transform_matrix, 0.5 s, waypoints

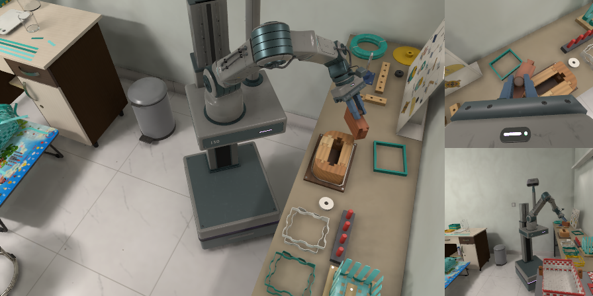R 294 422 188, 61 31 -73, 45 -89 0, 21. Base. Camera 1016 -167 1104, -61 9 -79, 22 97 -6
matrix: 0.652 0.446 0.613 0.294 0.323 -0.895 0.308 0.422 0.686 -0.004 -0.728 0.188; gripper: 0.021
base: 0.000 0.000 0.000

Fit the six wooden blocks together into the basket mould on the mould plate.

matrix: 0.725 -0.107 0.680 0.347 -0.083 -0.994 -0.068 0.340 0.684 -0.007 -0.730 0.177; gripper: 0.000
